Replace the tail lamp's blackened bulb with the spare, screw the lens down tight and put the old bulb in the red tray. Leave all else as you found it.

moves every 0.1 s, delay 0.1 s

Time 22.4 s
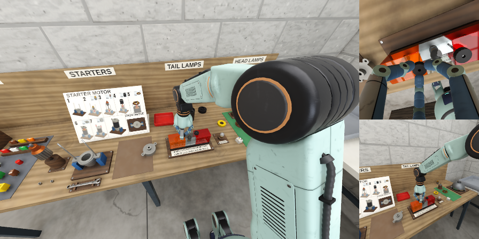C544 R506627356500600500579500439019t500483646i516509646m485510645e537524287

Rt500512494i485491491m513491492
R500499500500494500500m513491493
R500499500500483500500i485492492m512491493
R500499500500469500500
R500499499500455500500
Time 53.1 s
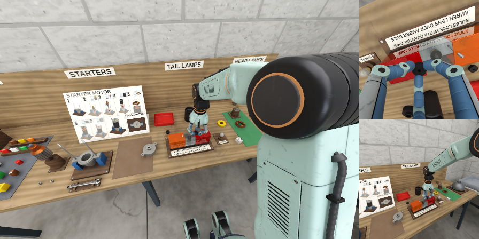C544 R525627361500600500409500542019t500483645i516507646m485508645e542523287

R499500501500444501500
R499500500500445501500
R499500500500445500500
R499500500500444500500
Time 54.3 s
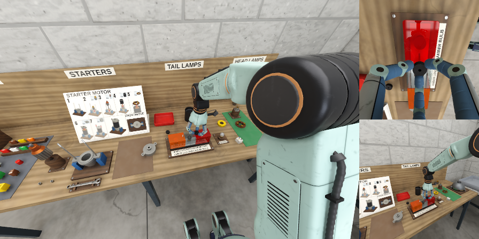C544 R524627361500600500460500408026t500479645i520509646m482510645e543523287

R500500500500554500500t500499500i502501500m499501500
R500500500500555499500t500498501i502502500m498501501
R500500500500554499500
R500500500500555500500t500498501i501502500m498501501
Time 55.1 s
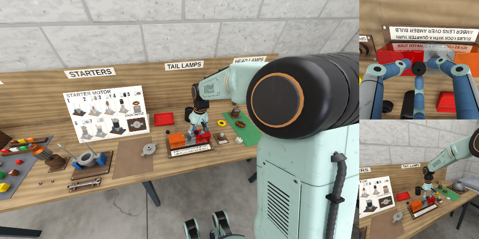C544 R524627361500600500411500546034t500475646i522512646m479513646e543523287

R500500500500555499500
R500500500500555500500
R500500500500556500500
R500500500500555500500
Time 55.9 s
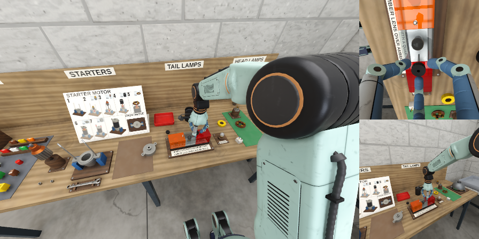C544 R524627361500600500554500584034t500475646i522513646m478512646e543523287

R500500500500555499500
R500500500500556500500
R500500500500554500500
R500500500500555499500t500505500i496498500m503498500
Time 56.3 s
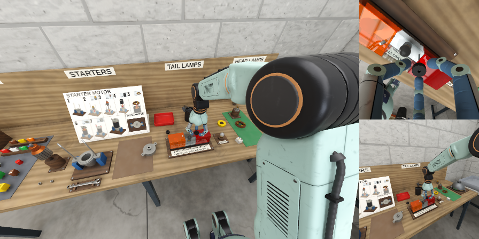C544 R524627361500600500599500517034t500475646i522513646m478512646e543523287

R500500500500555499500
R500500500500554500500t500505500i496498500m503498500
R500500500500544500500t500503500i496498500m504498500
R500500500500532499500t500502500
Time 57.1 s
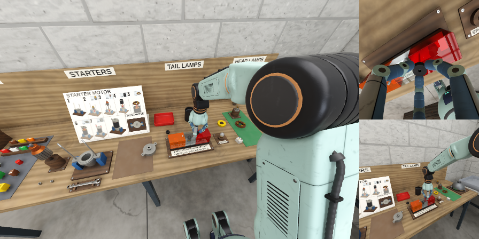C544 R525627361500600500567500425021t500483646i517509646m483510646e542524288

R500500500500498500500t500511495i484491492m515491492
R500500500500488500500i484491491
R500499500500476501500t500512494m516491492
R500499500500462501500i484490491m517492491
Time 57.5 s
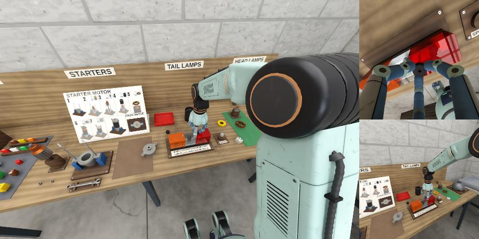C544 R524627361500600500576500435020t500484645i515510645m483509645e542524287

R500500500500451500500
R500500500500446500500t500513493i483489489m519491489
R500499500500445501500t500515492i481487488m521490488
R500499500500445501500t500516492i480487487m522490487
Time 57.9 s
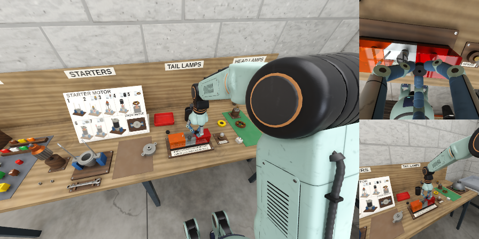C544 R524627361500600500600500502019t500484645i515509645m483509645e543523287

R500500501500445501500
R500500501500445500500
R500499501500444500500
R500500501500444501500
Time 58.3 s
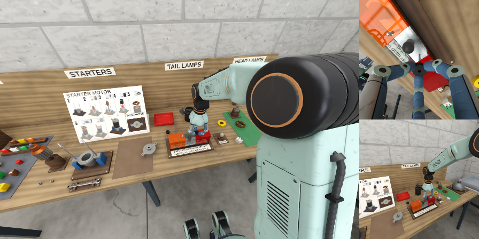C544 R524627361500600500566500575019t500484645i515509645m484509645e542523287

R500500501500445501500
R500499501500446501500
R499500501500446500500
R499500501500445500500
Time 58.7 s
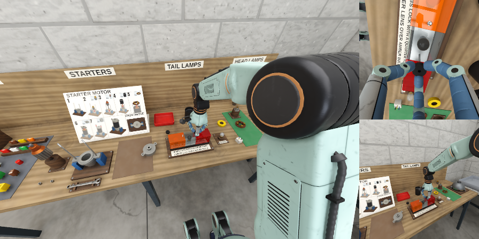C544 R525627361500600500490500599019t500483646i515509645m484509645e542523287

R499500501500445501500
R499500501500445501500
R499500501500444500500
R499500501500445500500
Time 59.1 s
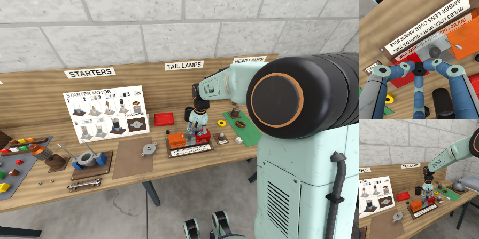C544 R525627361500600500426500567019t500483646i516508645m484509645e542523287

R499500500500445501500t500517491m520491489
R499500500500444501500
R499500500500448500500
R499500500500457500500
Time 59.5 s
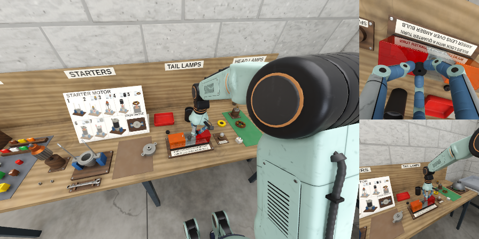C544 R525627361500600500402500481019t500484646i516508645m485509645e542523287

R499499500500468501500
R499498500500483501500
R499497500500495500500
hold
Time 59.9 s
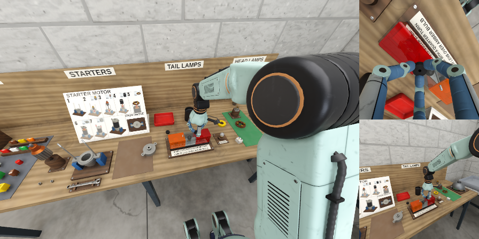C544 R524626361500600500417500444019t500484645i517507645m486509645e542523287

R500498500
R500499500i477490487m518490489
hold
R500499500
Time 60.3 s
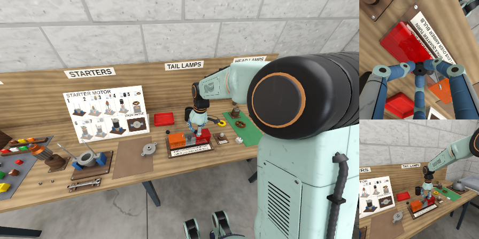C544 R525626361500600500417500445019t500484645i517508646m486509645e543523287

R500491500
R502484502500503500500
R508487510500513500500
R516494520500524500500
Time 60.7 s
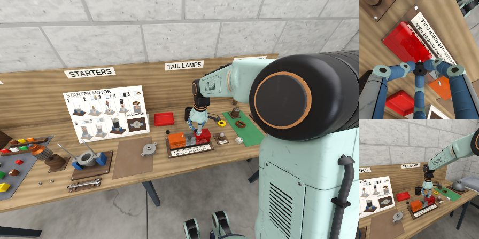C544 R525621362500600500415500448019t500484645i517508646m485509645e543523287

R525498531500535500500
R531500538500544500500
R533501540500548499500
R534502541500548499500
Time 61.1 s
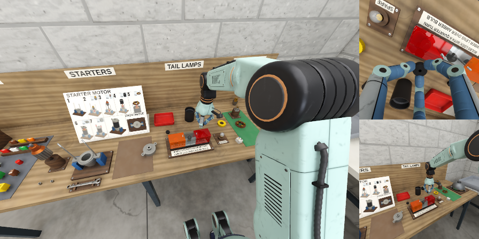C544 R536620376500600500400500502019t500484645i517508646m485509645e546530297

R532506539500546499500
R529513535500542500500
R521527524501530500500
R513540514501518499500
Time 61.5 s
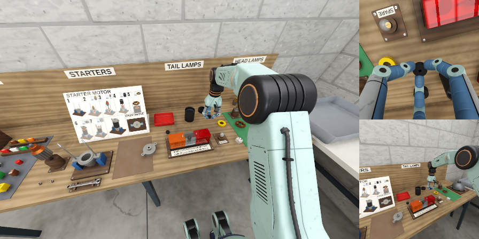C544 R550625392499600499422500562019t500484645i517508646m485509645e551542310

R505544506501508499500i477490486m517489489
R501544501
R499535499
R499522500
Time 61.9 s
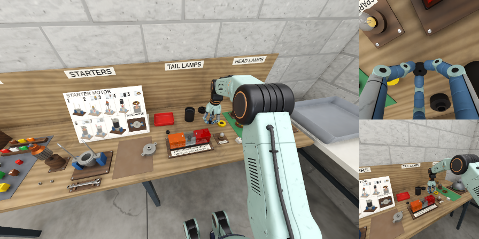C544 R552643394500600500429500571019t500484645i516509645m485509645e551548315

R500515500
R500511499t500512494i483491491m515493493
R500506499t500504498i494497497m505497498
Rt500499500i501500500m499500500
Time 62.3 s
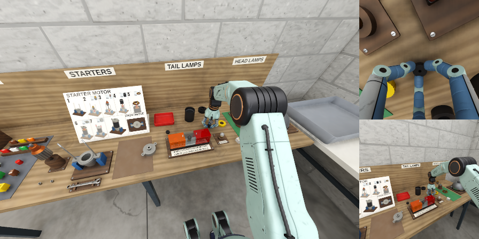C544 R552649394500600500429500571019t500484645i516509645m484509645e551550316

Rt500497500i503502500m498501500
Rt500495500i504502500m496502500
Rt500491500i506504500m493504500
Rt500492501i505503501m494504501
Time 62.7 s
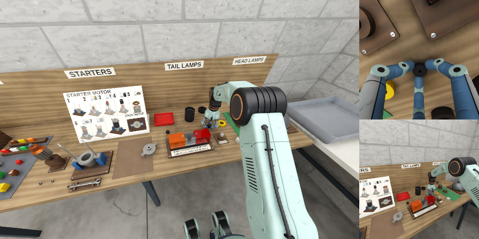C544 R552650394500600500429500571027t500480645i519511646m481510645e551550316

Rm497503501
Rm499501501
hold
hold
R500490500t500496500i503502500m497502500
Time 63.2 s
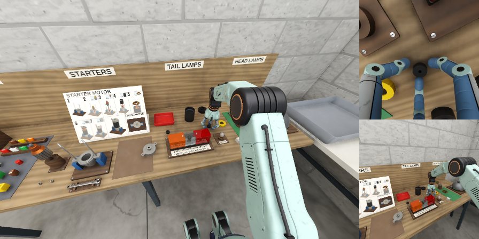C544 R552650394500600500429500571038t500473646i523513646m476514646e551550316

R500478500
R500464501
R499455500
R497453498500502500500
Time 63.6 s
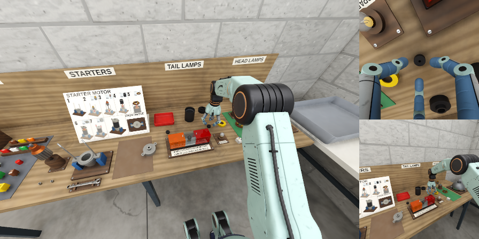C544 R551635394500600500429500571045t500469646i526515647m474515646e551545312

R493456494499503500500t500494500i506503500m494503500
R482466485499507500500t500482500i516509500m484509500
R472481476500512500500t500475500i522513500m478512500
R466490471500515500500
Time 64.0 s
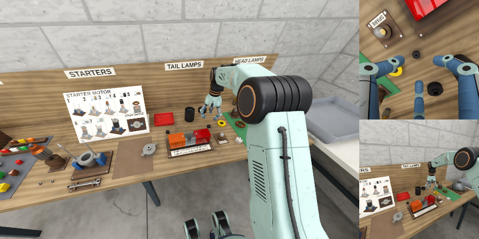C544 R546622389500600500435500576066t500458647i535520647m465520647e549539307

R462496467500516500500m490506500
R461499466499516500500
R461499466499516500500
R462499467500516500500
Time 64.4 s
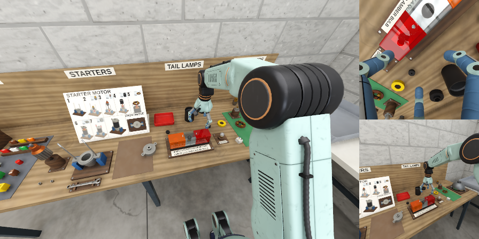C544 R528620373501600500458500591097t500443646i549528647m451528647e543528294

R464500469500516501500
R471508475499513501500
R481517484499508500500
R490524492500504500500
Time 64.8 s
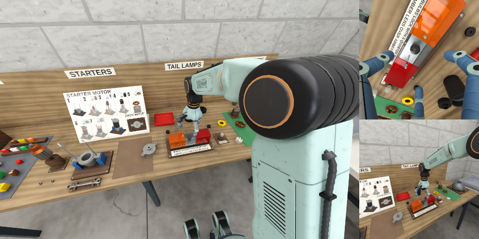C544 R515623362500600500476500597097t500443646i549529647m451528647e540524288

R497527497
R500525499
R501520500
R500512500
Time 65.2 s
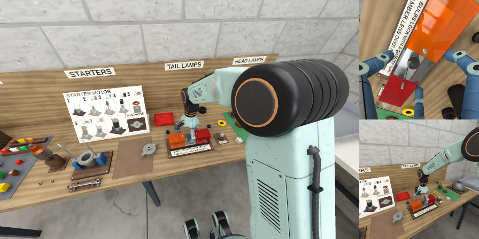C544 R514634362500600500477500597097t500443646i549529647m451528647e538527291

R500504500
hold
Rt500507500i495497500m504497500
Rt500513500i490494500m510494500
Rt500512500i490494500
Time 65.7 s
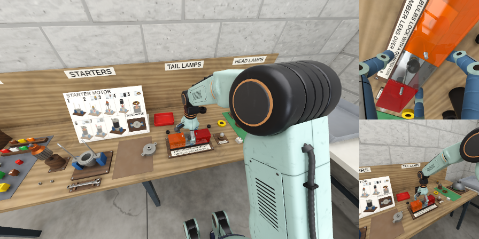C544 R514635362500600500477500597092t500447646i547527647m453527647e538527292

Rt500501500i498499500m502499500
Rt500505499i492495499m507496499
Rt500513498i484490497m515491497
Rt500519496i478486494m522487494
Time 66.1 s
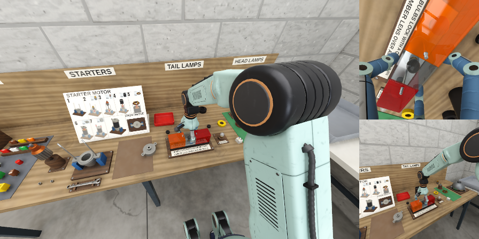C544 R514635362500600500477500597076t500453646i539523646m461523647e538527292

Ri483488495m517488495
Rt500521496i487487496m513487496
Rt500516497i497490499m502490499
Rt500513498i502491500m498492500
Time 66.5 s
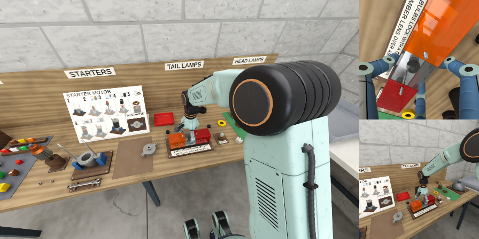C544 R514635362500600500477500597063t500454646i529522645m470521645e538527292

R500499500t500509499i505494501m494494501
R500493500t500508500i505495501m494496501
R500486500t500507500i505496501m494497501
R500477500i505497500m495498500
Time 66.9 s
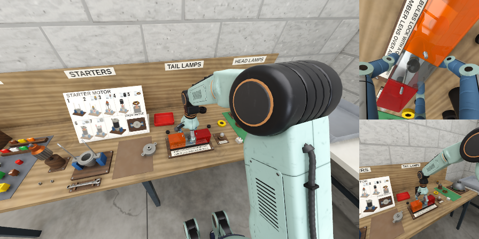C544 R514633362500600500477500597067t500453647i532522646m467522646e538526291

R500470500t500507499
R500464501
R500462499t500512498i501494499m500493499
R502470491t500515497i496490498m505490498
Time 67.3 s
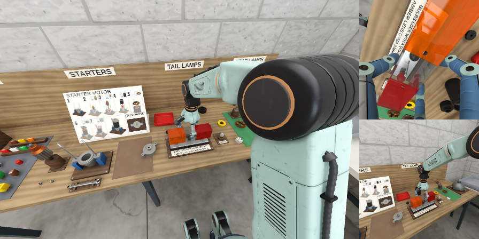C544 R514619362500600501477499597070t500454647i534523646m465523646e540523285

R504482481t500517497i493488498m507488498
R507491468499500500500t500514497i495489498m505488498
R510497457t500513498i497491499m503490499
R511503454t500511499i500492500m500492500
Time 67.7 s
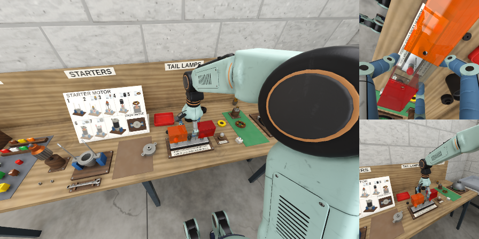C544 R517612351500600500477500597068t500454647i533521646m466522646e544516273

R510511460i501493500m499493500
R506526473
R503538487t500512498m501492499
R501545495i500492499
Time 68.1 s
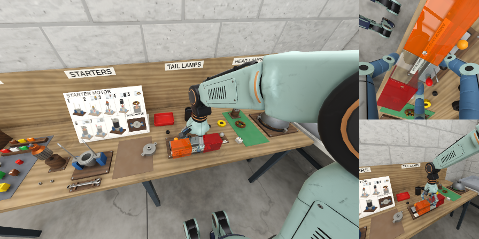C544 R520621336500600500477500597069t500453647i534521646m465521646e546514268

R500544498
R500534499
R500522500
R500514500t500514498i499492499m501491499
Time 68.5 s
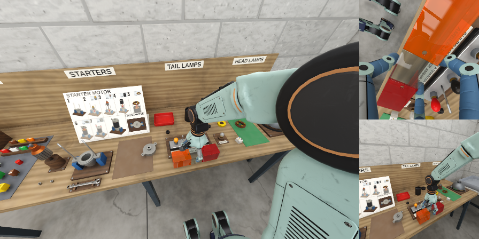C544 R521638335500600500477500597069t500453647i534521646m466521646e543518276

R500510500t500510498i498495499m502495499
R500506500t500503500i500498500m500498500
Rt500499500i501500500m499501500
Rt500497500i503502500m497502500
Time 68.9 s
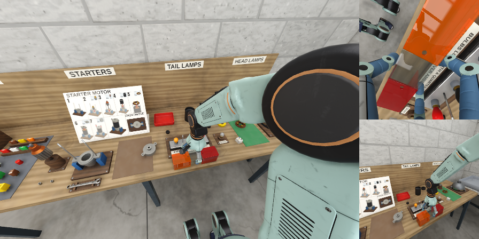C544 R520641336500600500477500597070t500451647i534521646m466522646e542519278

Rt500496500i505503500m495503500
Rt500491500i514507500m486506500
Rt500493499i512505500m489505500
Rt500499499i508503500m493503500
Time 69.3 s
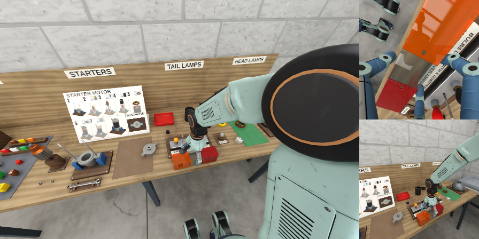C544 R520642336500600500477500597091t500444647i544527646m455527646e542519278

Rt500502500
hold
hold
R500490500
R500478500
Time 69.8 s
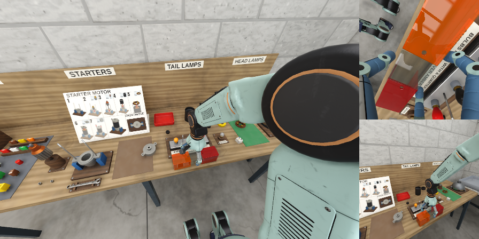C544 R520641336500600500477500597092t500445647i547527646m454527646e543518277

R500467501500499499500
R499461505499495498500t500506500i495497500m505496500
R496466513497484493500t500512499i489494500m510493500
R493477522494473488500i489494500m510493500
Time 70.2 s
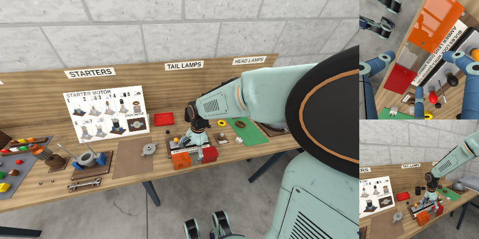C544 R520626337503600499471502596087t500448647i545526646m456526646e544516272

R491485528490466486500t500512500i490494500m510494500
R490489530488463485500t500511500i490494500m510494500
R490491530486463486500t500511500i490494500m510494500
R490492530484464487500t500512500i490494500m510494500
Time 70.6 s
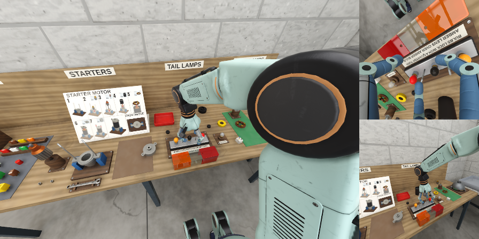C544 R517619349526596492430525567057t500464646i532518646m468518646e535524286

R493498526485470489500t500502499i497498499m503499499
R494506520487477491500t500508498i491494497m510495497
R497514511492486495500t500501500i498499500m502499500
R499518504497494498500t500508499i491495498m509495498
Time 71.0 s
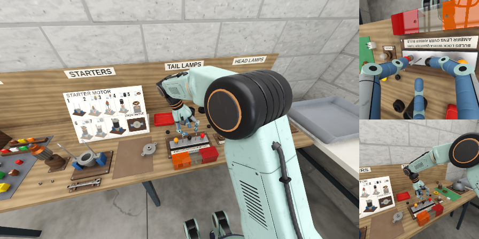C544 R515618358543589487416545531042t500471646i525514645m475514645e528533296

R500512500t500501502i500500502m499500502
R500504500500500500500t500503499i495497499m505497499
Rt500498501i503502502m497502502
hold
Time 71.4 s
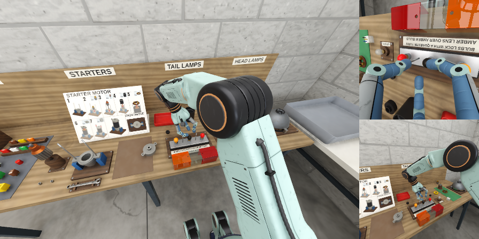C544 R514623359546588486416548525030t500476646i519511645m480511645e526536298

R500501500m497502501
R500508500
R500516500
R500520500
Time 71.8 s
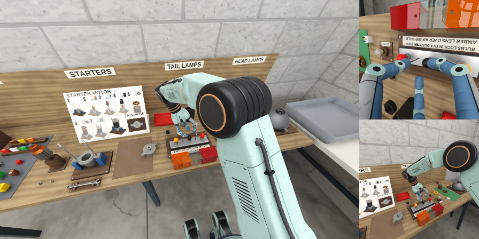C544 R514625359546588486416548525035t500474646i522513647m478513647e525537299

R500520500
R500519500
R500516500
R500510500
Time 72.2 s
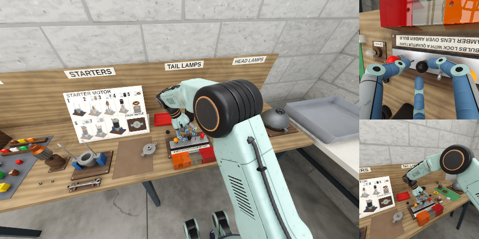C544 R514633359546588486416548525036t500474646i522513647m478513647e524539301

hold
hold
Rt500505500i495497500m504498500
hold
